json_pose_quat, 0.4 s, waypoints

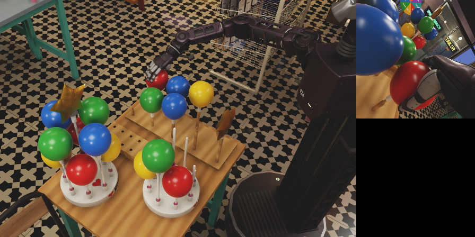R 587 -385 187, 34 16 -92, 73 57 37, 81, tips 13 -11 102, 18 92 102, 3 92 104, -11 89 103, -24 87 86. Base. Camera 771 765 1204, -16 -66 -74, -98 19 4
{"arm": {"position": [0.587, -0.385, 0.187], "rotation": [0.120, 0.436, 0.879, 0.152], "gripper": 0.081, "thumb": [0.013, -0.011, 0.102], "index": [0.018, 0.092, 0.102], "middle": [0.003, 0.092, 0.104], "ring": [-0.011, 0.089, 0.103], "little": [-0.024, 0.087, 0.086]}, "base": [0.000, 0.000, 0.000]}

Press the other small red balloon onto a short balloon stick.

{"arm": {"position": [0.588, -0.377, 0.278], "rotation": [0.119, 0.421, 0.886, 0.154], "gripper": 0.075, "thumb": [0.012, 0.001, 0.105], "index": [0.017, 0.086, 0.104], "middle": [0.004, 0.085, 0.106], "ring": [-0.011, 0.087, 0.103], "little": [-0.024, 0.086, 0.087]}}
